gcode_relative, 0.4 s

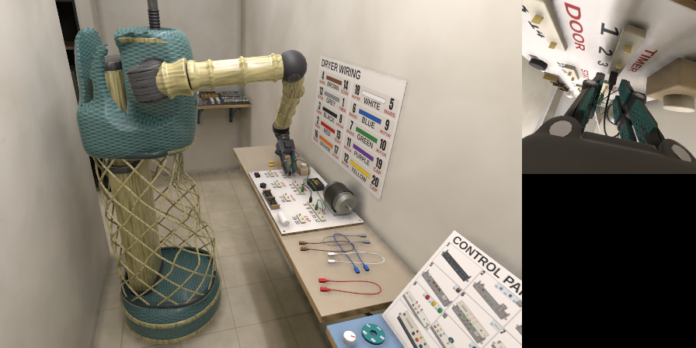R 632 5 910, 19 -74 -65, 97 24 0, 26. Base. Camera 442 -1426 1589, 3 89 -45, 100 -2 3

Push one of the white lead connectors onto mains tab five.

G91 G1 X-1.4 Y6.9 Z7.9 A0.0 B0.0 C0.0 S26.1
